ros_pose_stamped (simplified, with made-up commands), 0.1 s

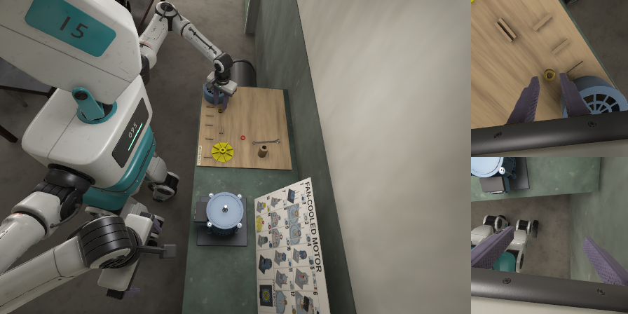R 309 -315 357, 0 0 -100, 0 -100 0, 128. L 316 434 63, 0 0 -100, -96 29 0, 38. Base. Camera 475 -338 1019, -2 47 -88, 97 22 9
right_pose: {position: {x: 0.3086, y: -0.3152, z: 0.3571}, orientation: {x: -1.000, y: 0.001, z: 0.000, w: 0.000}}
right_gripper: {position: 0.1280}
left_pose: {position: {x: 0.3157, y: 0.4341, z: 0.0626}, orientation: {x: 0.594, y: -0.804, z: -0.001, w: 0.000}}
left_gripper: {position: 0.0379}
base: {forward: 0.0000, left: 0.0000, turn_left: 0.000}

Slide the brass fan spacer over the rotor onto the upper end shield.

right_pose: {position: {x: 0.3087, y: -0.3151, z: 0.3571}, orientation: {x: -1.000, y: 0.001, z: 0.000, w: 0.000}}
left_pose: {position: {x: 0.3165, y: 0.4347, z: 0.0456}, orientation: {x: 0.594, y: -0.805, z: -0.001, w: 0.001}}
base: {forward: 0.0000, left: -0.0001, turn_left: 0.000}
